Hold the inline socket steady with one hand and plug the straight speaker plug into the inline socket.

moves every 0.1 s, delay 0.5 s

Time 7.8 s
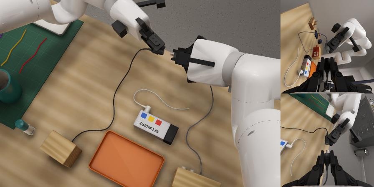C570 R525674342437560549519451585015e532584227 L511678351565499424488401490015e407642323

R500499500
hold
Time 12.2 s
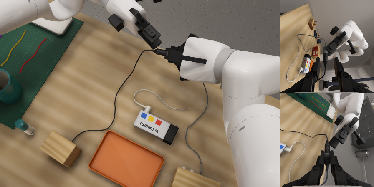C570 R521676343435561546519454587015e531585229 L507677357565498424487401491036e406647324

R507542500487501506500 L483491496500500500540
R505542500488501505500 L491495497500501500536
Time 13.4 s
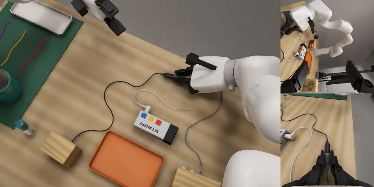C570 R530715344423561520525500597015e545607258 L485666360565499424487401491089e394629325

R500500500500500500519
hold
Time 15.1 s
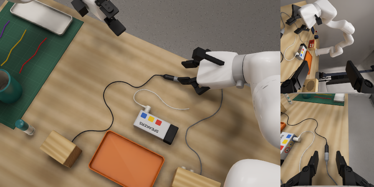C570 R533702343423561521526499597049e544603254 L485666360564499424487401491089e394629325

R503492499
hold
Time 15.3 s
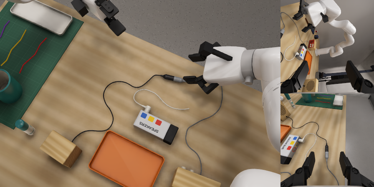C570 R536694342424561521526499596067e544599250 L485666360564499424487401491089e394629325

hold
hold
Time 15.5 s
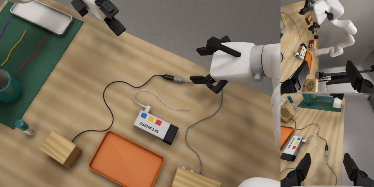C570 R539688342424561521526499596084e543597247 L485666360564499424487401491089e394629325

hold
hold
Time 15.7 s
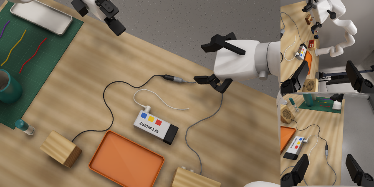C570 R540685341424561521526499597089e544596245 L485666360564499424487401491089e394629325

hold
hold
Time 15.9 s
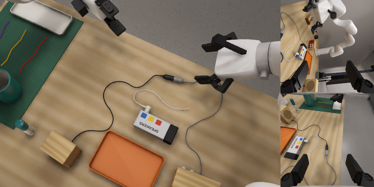C570 R540685341424561521526499597089e544596245 L485666360564499424487401491089e394629325

hold
hold
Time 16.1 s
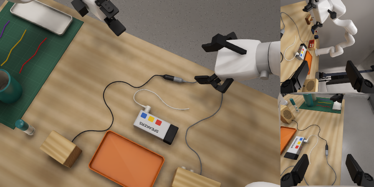C570 R540685341424561521526499597089e544596246 L485666360564499424487401491089e394629325

hold
hold
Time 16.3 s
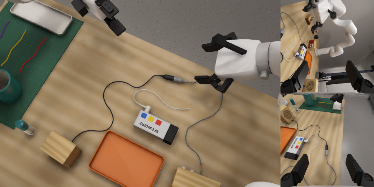C570 R540685341423561521526499597089e544596246 L485666360564499424487401491089e394629325

hold
hold
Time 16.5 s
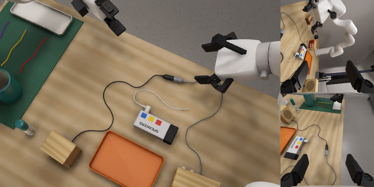C570 R540685341423561521526499597089e544596246 L485666360564499424487401491089e394629325

done
